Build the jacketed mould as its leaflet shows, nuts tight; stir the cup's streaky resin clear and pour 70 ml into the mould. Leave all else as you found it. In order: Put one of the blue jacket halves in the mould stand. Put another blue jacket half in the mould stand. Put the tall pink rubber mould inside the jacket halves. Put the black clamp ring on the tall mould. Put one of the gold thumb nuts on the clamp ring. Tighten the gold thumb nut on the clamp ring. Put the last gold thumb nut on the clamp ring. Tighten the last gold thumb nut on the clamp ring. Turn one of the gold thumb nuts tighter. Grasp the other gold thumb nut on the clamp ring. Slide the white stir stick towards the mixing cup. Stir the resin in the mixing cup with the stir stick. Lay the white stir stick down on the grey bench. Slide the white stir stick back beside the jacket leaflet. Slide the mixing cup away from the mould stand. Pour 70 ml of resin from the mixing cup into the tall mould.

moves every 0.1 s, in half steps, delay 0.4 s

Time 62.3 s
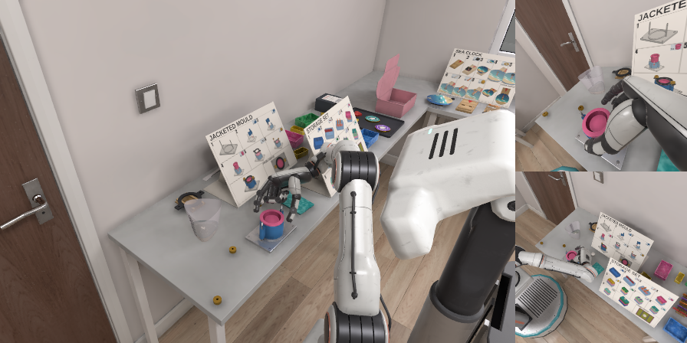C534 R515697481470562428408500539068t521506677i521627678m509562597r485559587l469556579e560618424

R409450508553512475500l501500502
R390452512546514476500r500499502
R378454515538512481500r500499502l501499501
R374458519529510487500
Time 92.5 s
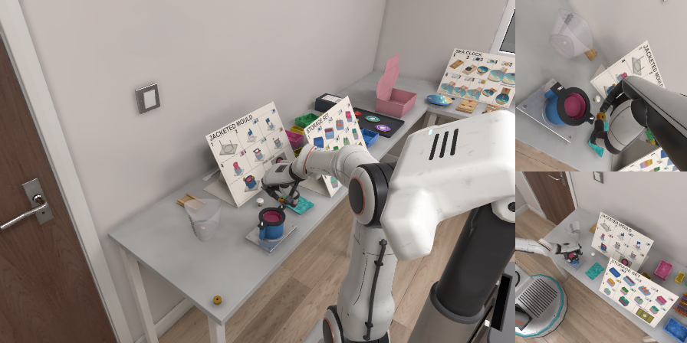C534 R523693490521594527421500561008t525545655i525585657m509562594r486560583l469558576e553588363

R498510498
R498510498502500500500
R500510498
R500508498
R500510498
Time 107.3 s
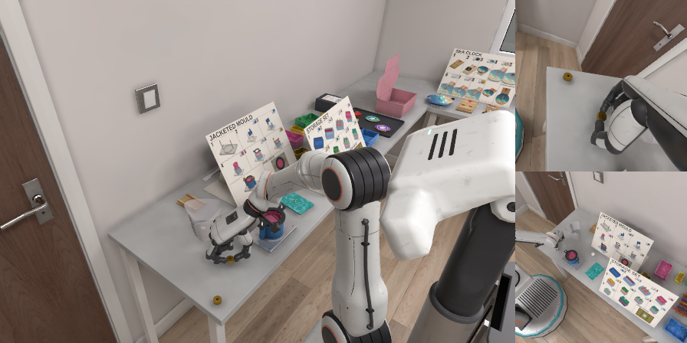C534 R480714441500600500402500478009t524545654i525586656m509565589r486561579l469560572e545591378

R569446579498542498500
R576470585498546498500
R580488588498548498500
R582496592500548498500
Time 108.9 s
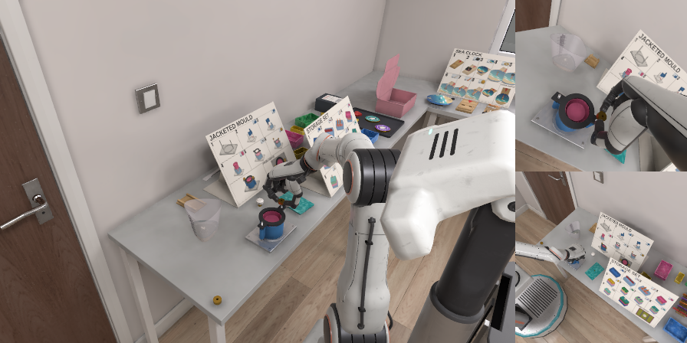C534 R522695489500600499421500561009t524545654i525586656m509565589r486561579l469560572e554590378

R502510500502500502500
R502510500
R500508498
R500508498
R500510498t502505498
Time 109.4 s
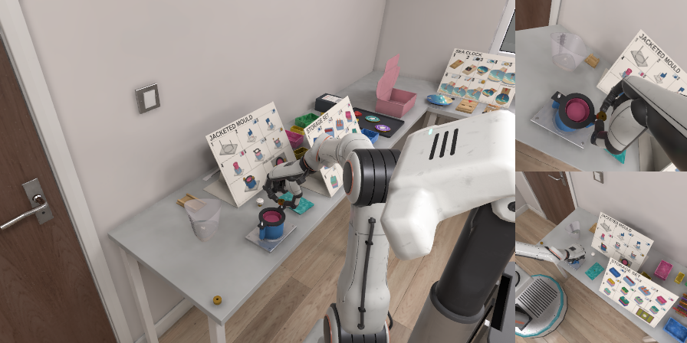C534 R522696489500600500421500561009t524545654i525586656m509565589r486561579l469560572e554590378

R500498498
hold
hold
hold
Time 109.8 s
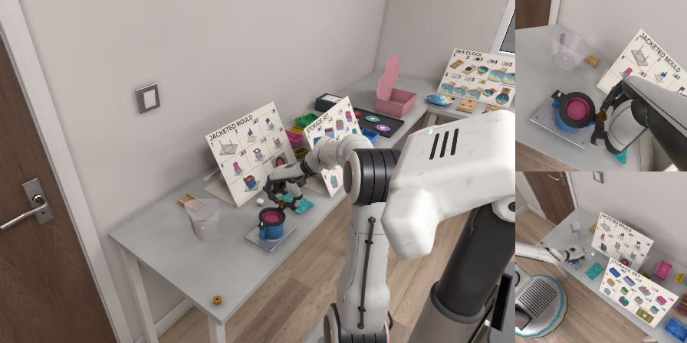C534 R522697489499600501421499561009t524545654i525586656m509565589r486561579l469560572e554590379

hold
hold
R500492500
R500488498
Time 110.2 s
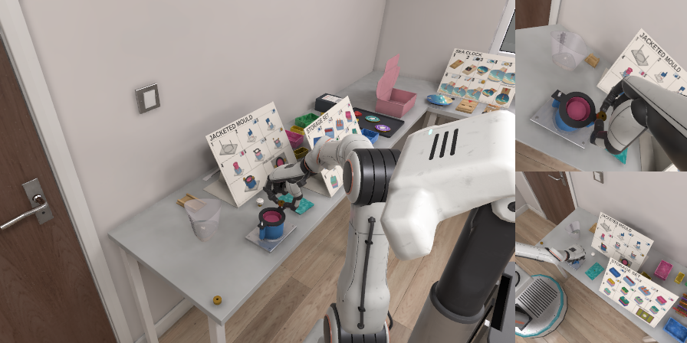C534 R522697489499600500421499561009t526545654i525586656m509565589r486561579l469560572e554590379

R500490498
hold
hold
R500500498502500500500
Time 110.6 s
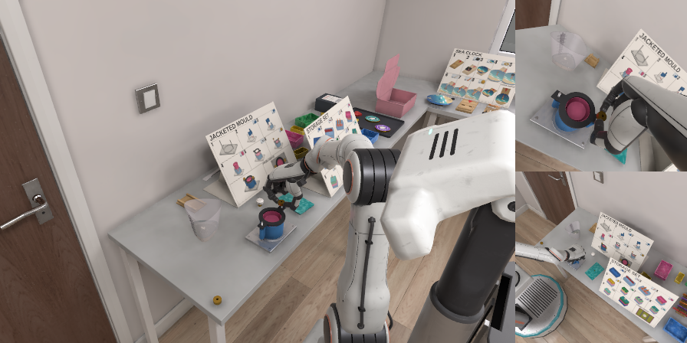C534 R522696489499600500421499561009t526545654i525586656m509565589r486561579l469560572e554590379

R500502498508500503500
R500504498510500503500
R500506498
R500508498
R500510498
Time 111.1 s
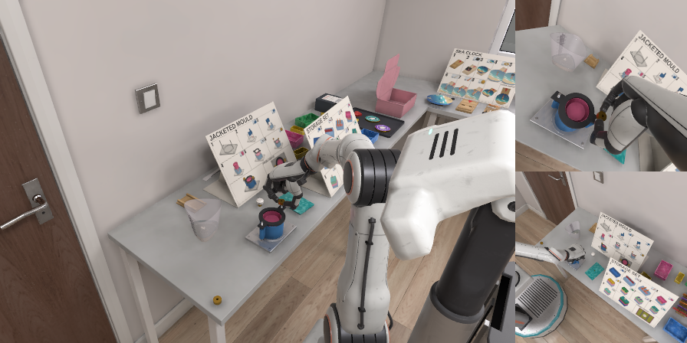C534 R522696489499600501421499561009t526545654i525586656m509565589r486561579l469560572e554590378

R500508498
R500508500
hold
Rt499504499
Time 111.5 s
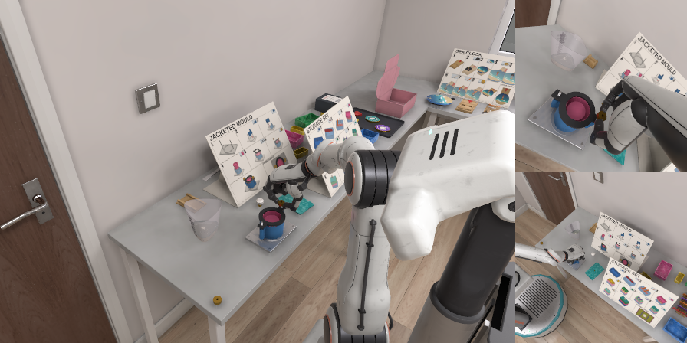C534 R522697489498600505421495561009t526545654i525586656m509565589r486561579l469560572e554590377

Rt500505499
hold
hold
Rt500503499i500497499
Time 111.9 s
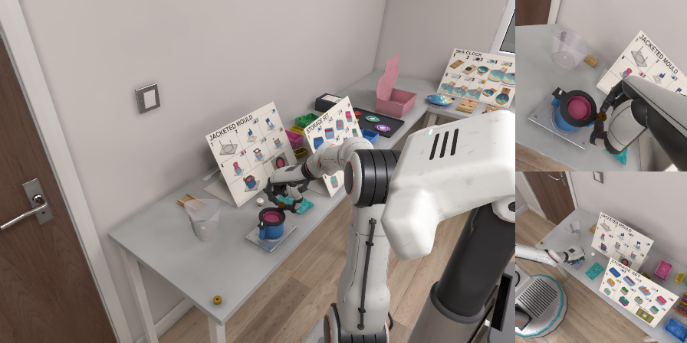C534 R522699489498600505421495561010t526544654i525585656m509565589r486561579l469560572e554590377

Rt500500499i500499500
Rt500499500i500501500
Rt500498500i500502500
Rt500498500i500503500
Rt500498500
hold
Ri500502500m500499504r500499502l500499502
Rt499501500m500499508r500500505l501496504
Ri499502500m500499508r500498505l500498506
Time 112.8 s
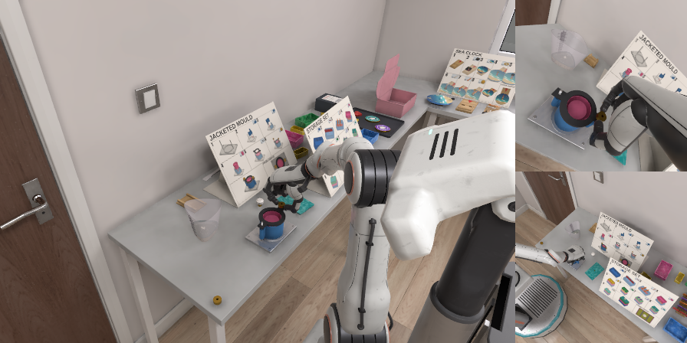C534 R522699489498600505421495561014t526541654i525588656m509565589r486561579l469560572e554590377

R495500491496500498500m499500509r500497509l502497506
R486500479492500495500m499499507l501499507
R491500471492500495500m500498506r500499507l501499506
R511498471m500500503r500500503l500500503
R522498484m500500502r500500502l500500502
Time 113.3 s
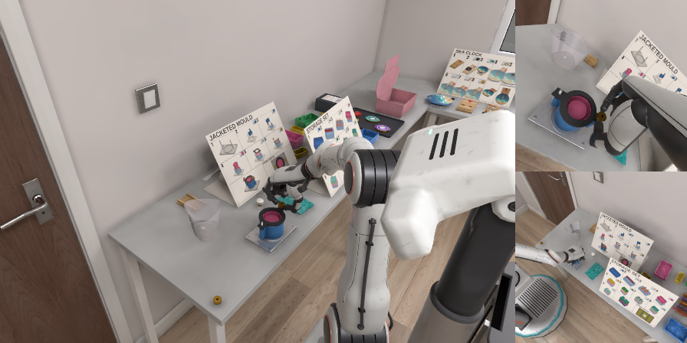C534 R522699489498600505421495561015t525541654i525591656m509563596r486560584l469556576e554590377

R513498507
R508500523m500500501
R513500529m500500501
R522500522
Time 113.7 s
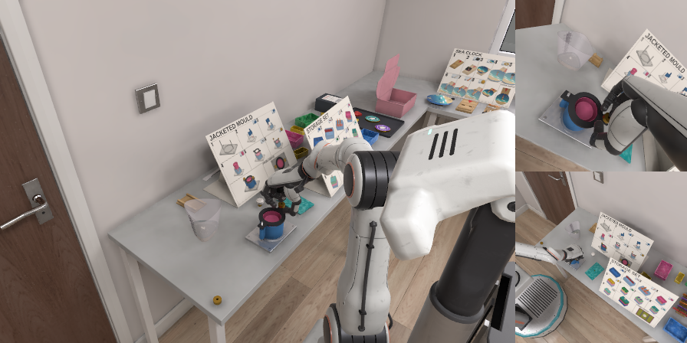C534 R522699484501600501421500561014t525542654i524592656m509561604r486557593l470555584e554589375

R529500515i500497499
R510498519i501496499
R473500534i501494499
R457500528500500500500i500497499
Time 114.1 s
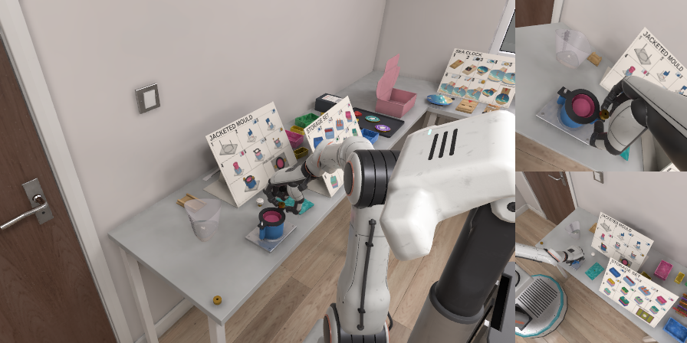C534 R524699487501600500421500561015t525542654i524594657m509562605r486557593l469555585e554590378

R474500500i499500500
R488496477i500501500
R485498470t502504500
R476500476
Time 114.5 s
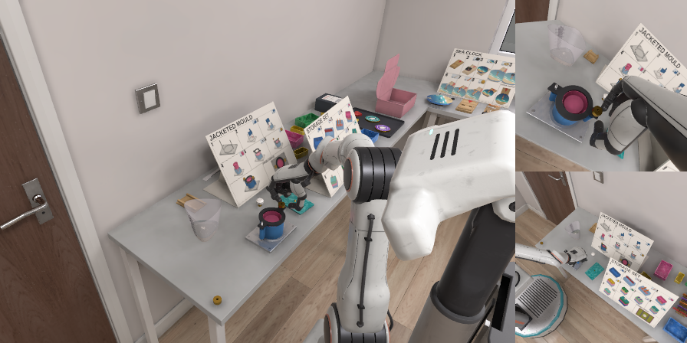C534 R524699492500600500421500561014t525541654i525591656m509562605r486557593l469555585e554591382

R469498483t504507499
R488498479t504509498
R527498466t503510498
R543498472t501506498
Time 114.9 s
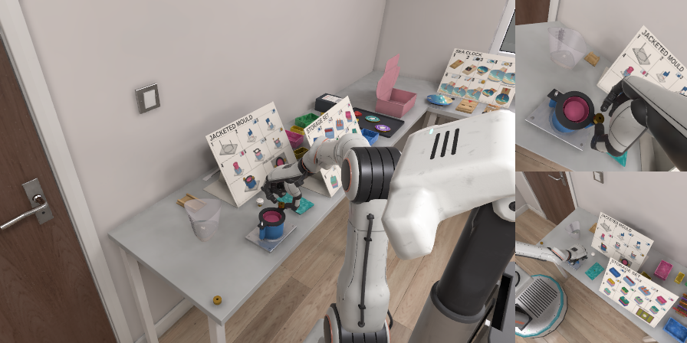C534 R521699490500600500421500561018t522537655i525591656m509562605r486557593l469555585e554591381

R526498496t499499500
R512500519t498496500
R514500527t498496501
R522500524i499499500
